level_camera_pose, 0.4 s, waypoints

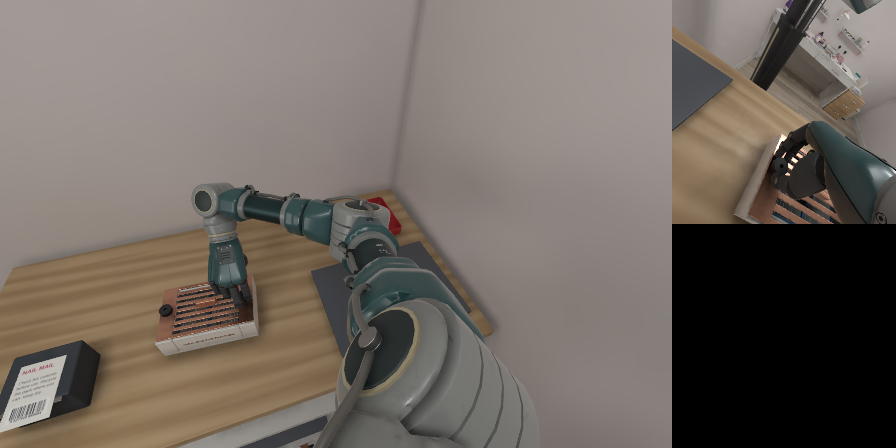R -210 608 406, 1 100 0, 24 0 -97, 21, tips 14 29 125, 24 64 126, 6 65 126, -10 40 66, -21 40 59. Base. Head -64 44. Camera 691, 0 69 72, 100 0 0
R448652351501600500524500403021t500500500i500500500m500500500r500500500l500500500 B500500500 E500500

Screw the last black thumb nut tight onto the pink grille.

R448652352501600501482501402003t502521493i498487496m500489495r500500495l500500497
